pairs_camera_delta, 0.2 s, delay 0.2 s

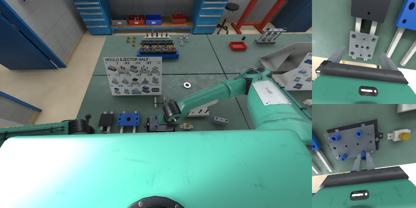R 71 135 657, -1 49 87, 100 -2 2, 15. L -358 214 662, 1 48 88, 100 -3 0, 110. Base. Head -2 61. Camera 751, 0 -48 -88

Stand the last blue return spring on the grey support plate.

R: position x=-3 y=+4 z=+7 rotation rx=+0.7 ry=+0.1 rz=+0.0 grip=-6 | L: position x=+0 y=+0 z=+0 grip=+1 | base forward=+0 left=+0 turn_left=+0.0
